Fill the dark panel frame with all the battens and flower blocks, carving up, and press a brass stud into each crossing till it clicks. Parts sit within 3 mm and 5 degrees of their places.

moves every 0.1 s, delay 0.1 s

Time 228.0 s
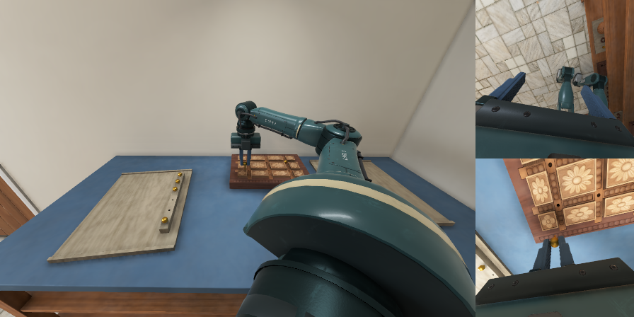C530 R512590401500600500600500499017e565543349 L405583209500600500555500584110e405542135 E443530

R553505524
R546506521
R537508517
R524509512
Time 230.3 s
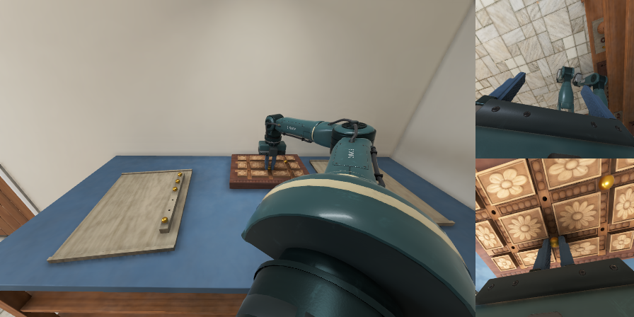C530 R538605413499600500600501499017e571541345 L405583209500600500555500584110e405542135 E443530

hold
hold
R500500500500500500510
R500500500500500500506
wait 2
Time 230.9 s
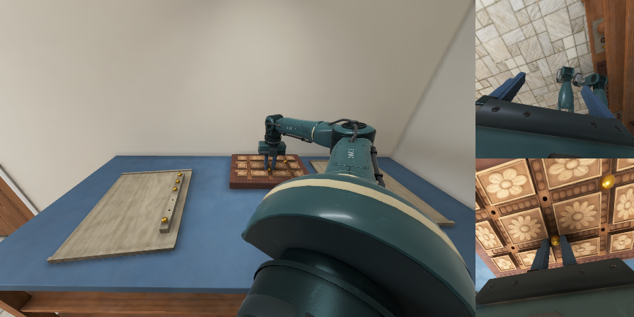C530 R538605413499600500600501499023e571541345 L405583209500600500555500584110e405542135 E443530

R500499500
R500494500
R501490500500500499500
R501492500
hold
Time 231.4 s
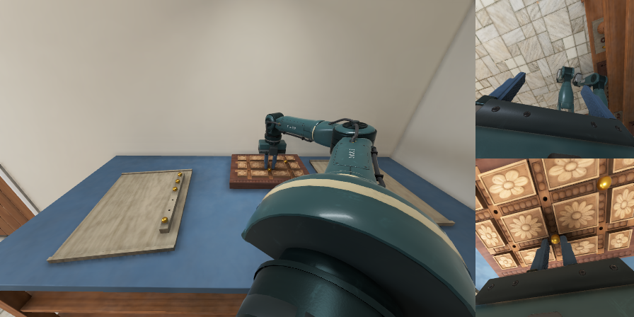C530 R538603413500600500600500499023e571540345 L405583209500600500555500584110e405542135 E443530

hold
R500500500500500500477
hold
hold
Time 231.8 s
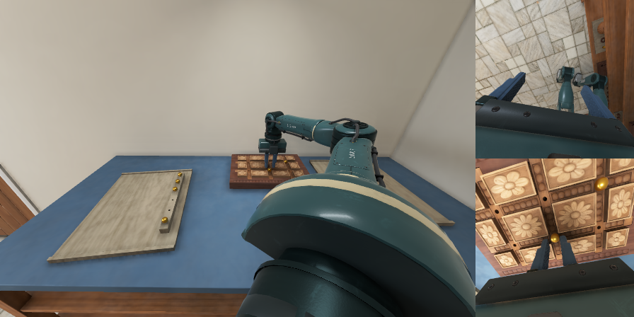C530 R538602413500600500600500499018e571540345 L405583209500600500555500584110e405542135 E443530

hold
hold
R500503500
R500507500
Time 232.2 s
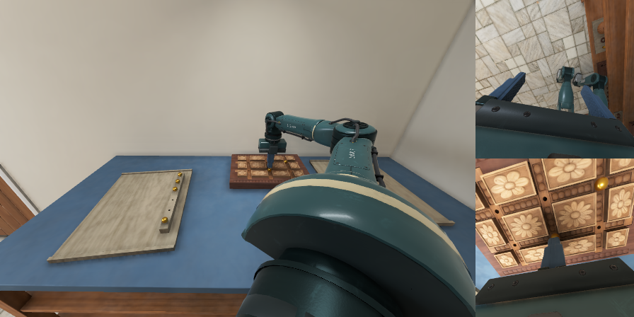C530 R538602413500600500600500499000e571540345 L405583209500600500555500584110e405542135 E443530

R500508500
R500506500
hold
hold
